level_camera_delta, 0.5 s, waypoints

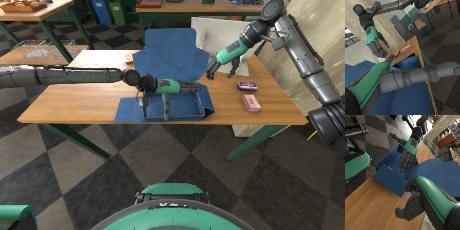R 212 307 420, 14 99 8, -99 14 -5, 61, tips 13 14 124, 13 84 124, 4 95 125, -13 93 122, -28 95 107. L 20 383 339, 28 96 8, -92 29 -26, 96, tips 119 6 45, 22 -150 88, 4 -158 97, -22 -143 99, -40 -121 88. Base. Head 0 46. Camera 1262, 0 81 58, 100 0 0

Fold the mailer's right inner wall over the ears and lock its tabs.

R502499495500499519487t502490501i502505502m502449457r502447455l507448481 L458503510500479500500t500500500i500500500m500500500r499500500l500500500 B500500500
